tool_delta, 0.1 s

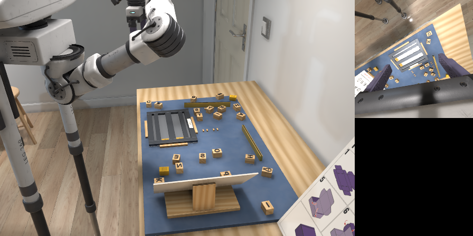R -145 335 1152, 0 100 0, 18 0 98, 110. Base. Camera 677, -1 50 86, 100 3 0

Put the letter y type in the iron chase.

R496501505500500501482 B500500500
